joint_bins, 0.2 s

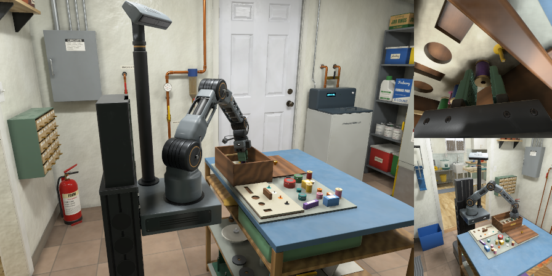R joints -45 41 90 -11 49 91, 444 342 67, 11 -9 -99, 63 77 0, 25. Torso joints 470. Base. Camera -107 -965 561, 25 93 -26, 96 -26 -1

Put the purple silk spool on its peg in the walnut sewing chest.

128 128 128 128 128 128 100 128 128 128 128
